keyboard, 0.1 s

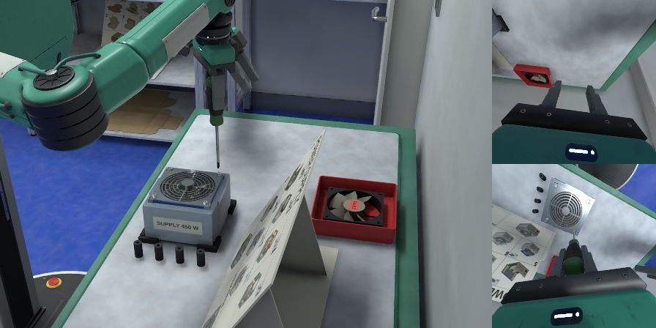R -62 518 1106, 1 100 0, -37 0 93, 29. L 6 593 1362, 55 82 -17, 30 0 95, 50. Base. Camera 795, 0 52 86, 100 0 0

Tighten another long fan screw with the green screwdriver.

R> f2 x29
